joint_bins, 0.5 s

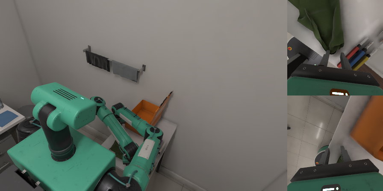R joints 74 -6 -94 64 76 -80 37, 590 156 32, 1 1 -100, 58 -82 0, 37. L joints 77 1 -106 107 -117 82 -35, 390 -110 32, 16 -1 -99, 55 -83 10, 36. Torso joints 653. Base. Camera -135 -372 1063, 72 34 -61, 49 -86 10

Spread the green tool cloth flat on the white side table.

143 150 137 163 138 115 152 93 143 130 135 146 143 136 108 94 128 128 128 128
